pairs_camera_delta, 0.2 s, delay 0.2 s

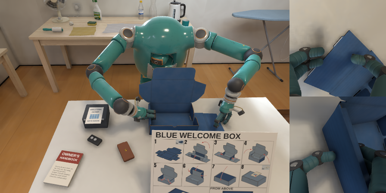R 29 116 971, 57 31 76, 82 -22 -53, 11, tips 0 -13 125, 12 15 130, -12 16 130. L 401 153 954, -14 88 45, -73 22 -65, 49, tips 0 33 129, 12 -32 130, -12 -35 130. Base. Camera 734, 1 -77 -64

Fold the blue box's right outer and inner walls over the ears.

R: position x=+1 y=+10 z=+8 rotation rx=+1.4 ry=+0.4 rz=+0.3 grip=-11 thumb thumb_x=+0 thumb_y=+4 thumb_z=+0 index index_x=+0 index_y=-8 index_z=-4 middle middle_x=+0 middle_y=-7 middle_z=-3 | L: position x=-8 y=-7 z=-6 rotation rx=+0.1 ry=-0.5 rz=+0.3 grip=-2 thumb thumb_x=+0 thumb_y=+0 thumb_z=+1 index index_x=+0 index_y=+1 index_z=+0 middle middle_x=+0 middle_y=+3 middle_z=+1 | base forward=+0 left=+0 turn_left=+0.0
